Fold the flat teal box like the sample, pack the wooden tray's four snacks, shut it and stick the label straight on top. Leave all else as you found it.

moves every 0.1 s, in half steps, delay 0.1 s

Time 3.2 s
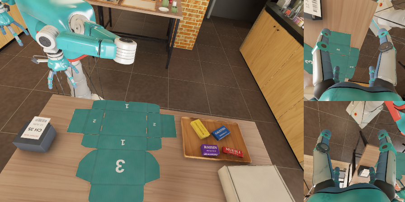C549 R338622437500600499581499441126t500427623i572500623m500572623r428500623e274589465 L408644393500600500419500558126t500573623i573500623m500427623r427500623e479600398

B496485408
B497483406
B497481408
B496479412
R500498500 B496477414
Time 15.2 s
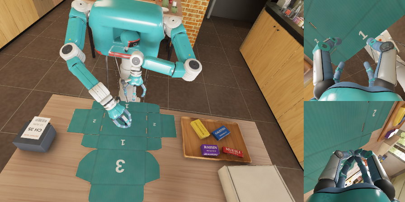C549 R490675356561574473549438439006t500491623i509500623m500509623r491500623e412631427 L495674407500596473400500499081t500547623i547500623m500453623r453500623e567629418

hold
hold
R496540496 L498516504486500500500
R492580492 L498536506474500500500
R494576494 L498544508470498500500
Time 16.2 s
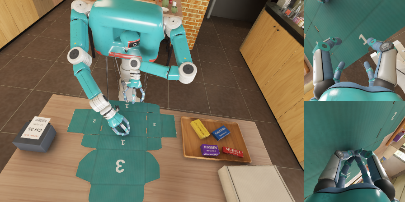C549 R488692354561574473549437440003t500493622i509500623m500509623r491500623e421637430 L493688408501582443400500499081t500547623i547500623m500453623r453500623e562635419

R500514502 L500516496e496488494
R500514502t500495502 L500504498500500500500
Rt500495503r499500501
Rt500494503
Rt500493504
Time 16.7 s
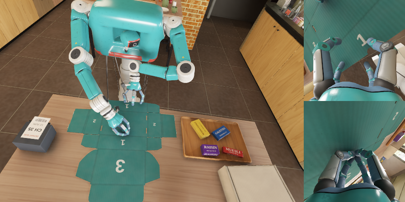C549 R488693354561574473549437440002t500494621i509500623m500509623r492500622e421637430 L493691407501581441400500499081t500547623i547500623m500453623r453500623e561633418

Rt500492504r498500502
L502500496
Rt500491505
Rt500490505
Rr497500502 L500498498
Rt500489505
Rt500488506
Rt500487506r496500502 L500498490
L502498476
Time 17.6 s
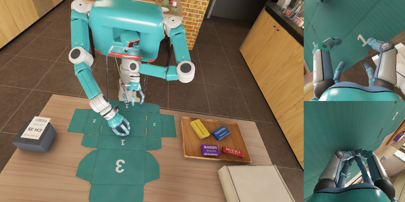C549 R488693354561574473549437440002t500494622i510500623m500509623r492500623e421637430 L493691407501581441400500499081t500547623i547500623m500453623r453500623e562633418

Rt500486506 L501496466
Rt500485506r496500502 L501494466
L500486474
Rt500484506 L502472484
Rt500483506r495500502 L502458492t500497500i496500500m500504500r505500500
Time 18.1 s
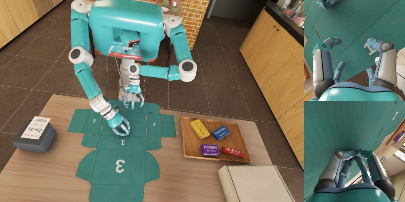C549 R488692354561574473549437440002t500494622i510500623m500509623r491500623e421637430 L494688400501581441400500499081t500547623i547500623m500453623r450500623e563629417

L500446494t500491499i488500499m500512499r515500499
Rt500482507 L500446490t500485498i478500497m500522497r525500497
Rt500481507 L500456484t500478495i469500491m500531491r535500492
Rt500480508 L502464476t500488498i482500496m500518496r522500496
Rt500479508r498500501 L502470468502500502500t500506502i510500503m500490503r498500502
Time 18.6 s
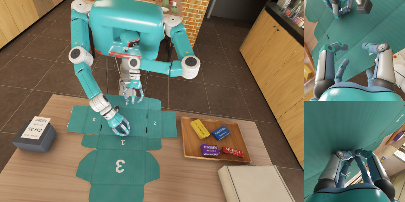C549 R488692354561574473549437440002t500494621i510500623m500509623r488500624e421637430 L494678398501581441400500499039t500529620i524500619m500477619r467500621e564623416

Rr502500499 L501476458508500502500t500509503i515500505m500484505r496500502
Rt500479507r503500499 L501480450512500500500i514500504m500486504r498500501
L501488446520500500500t500498501i502500501m500498501r509500500
Rt500478507r502500499 L501498440526500500500r513500500
L501508436530498502500t500496500i496500500m500504500r500500499
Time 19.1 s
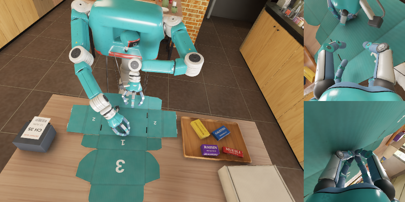C549 R488691354561574473550437440003t500493622i510500623m500509623r489500624e422636430 L494674387501589455400501499054t500534623i534500623m500466623r452500624e566618415

Rt500477507 L501518432530498502500t500498499i496500499m500504499r507500499
L501526436528500502500t500491497i485500496m500515496r523500497
Rt500476508 L501532444524500502500t500482493i474500489m500526489r544500493
Rt500475508 L501536456518498502500t500478490i470500484m500530484r553500488
L501538466512498502500t500487494i481500490m500519490r546500490
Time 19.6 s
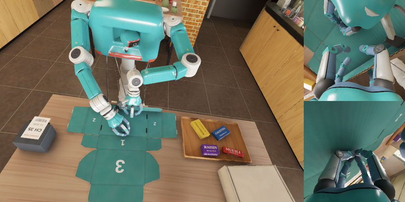C549 R488692353561574471549436441002t500494621i510500623m500509623r490500623e422637430 L494681376501598481400500499015t500517617i511500615m500489615r446500622e560620414

Rr501500500 L502532470504498500500t500500501i499500500m500501500r538500494
Rt500474509 L500518476t500519509i523500511m500477511r526500501
Lt500518508i524500511m500477510r523500500
L498498490r526500499
L498500492r531500497
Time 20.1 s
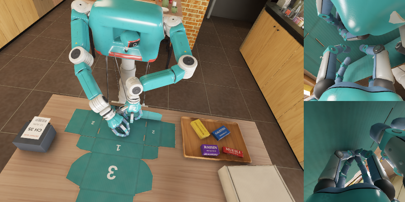C549 R488692353562573472549436441004t500493622i510500623m500509623r490500624e422637430 L494685373501599484400501499039t500528623i524500622m500476622r452500624e558622414

Rt500474508 Lm500496501r534500495
Rr501500499 Lr537500493
Lr539500491
L498500488496498502500r541500489
Lr542500487
L500486498r543500486
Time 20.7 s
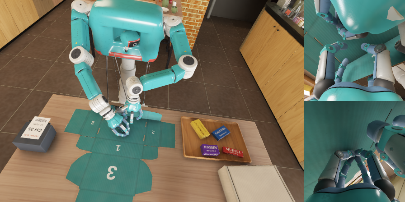C549 R488692353562574472549436441004t500492622i510500623m500509623r490500623e422637430 L494685374501599484400501500047t500530623i530500623m500470623r456500625e558622414

L498460518r543500484
L497446538r539500483
L499456552r533500482
L499472562r524500485
Rt500474508 L499484570r517500489
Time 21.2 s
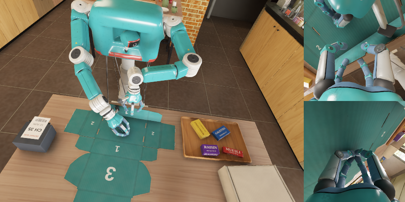C549 R488692353562574473549437440004t500492622i510500623m500509623r490500623e422637430 L494678383500598482400500499047t500530623i530500623m500470623r484500619e563618414

L499476562504498500500r514500491
L501460544508500500500r498500501
L500462526508500500500r479500511
Rt500475507 L502482510r475500512
Lr479500508
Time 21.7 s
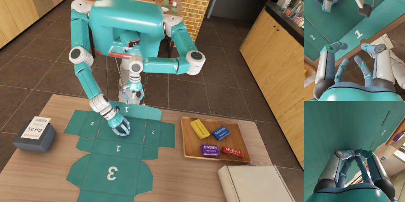C549 R488692354562574473549437440005t500491623i510500623m500509623r491500623e422637430 L494670396500599486400500499047t500530623i530500623m500470623r482500620e566615415

hold
L500498500
R490504508t500466505i508500500m500508500r492500500 L508496500502494500500
R476476514t500458503i514500500m500514500r486500500 L522494500506486500500
R464454521t500464502i511500500m500511500r489500501 L534494503508480502500
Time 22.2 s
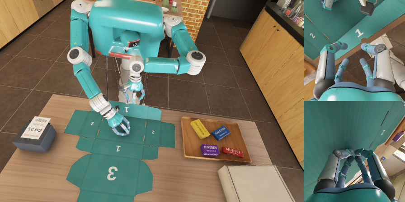C549 R487689355562574473549437440023t500478625i514500623m500514623r486500623e415638430 L496670395501599488400500494047t500530623i530500623m500470623r470500623e568615415

R452444529508510504500t500477501i506500500m500506500r494500501 L540492505510474502500
R445438539518522508500t500484497i509500500m500510500r490500500e404474495 L548492505512470502500
R437442549528536512500t500507498i510500500m500510500r490500500e412464495 L552492505512468502500
R433456555536550513500t500515498e426462499 L548496503508470502500
R431464557540556515500t500517499i505500500m500505500r495500500 L546498503506474500500
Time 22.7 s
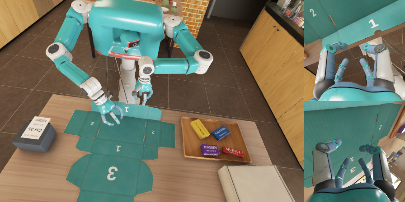C549 R471676365549583474535454418056t500459624i528500623m500528623r472500623e392631428 L508669397500600497405499467047t500530623i530500623m500470623r470500623e578614419

R429464555542558517500t500511499 L544498501506474500500
R433468553542558517500 L542502501504474500500
R435474555538560517500t500502500 L540504501500476500500
R441484553532560516500 L538504499500478500500
R447494549528560516500 L538506499500480500500
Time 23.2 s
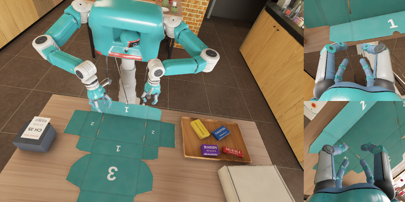C549 R453669380524596486487489401047t500470623i530500623m500530623r470500623e381624429 L520670397500600500415500447047t500530623i530500623m500470623r470500623e587614424

R451504547524560518500 L538506497500480500500
R455510547520562518500 L540506497500478500500
R457512547516560518500 L540506499500478500500
R455512545516560520500e484498506 L538504501500478500500
R466508533512544514500 L526502502500484500500
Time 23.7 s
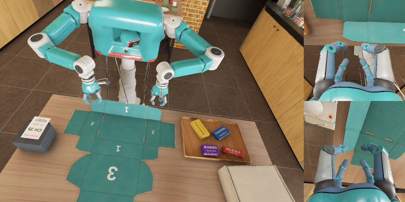C549 R439673392503600497436500423047t500470623i530500623m500530623r470500623e376624431 L530672396500600500428500431047t500530623i530500623m500470623r470500623e595614430

R486502514506520506500 L512500500
hold
R500498502
hold
hold
hold
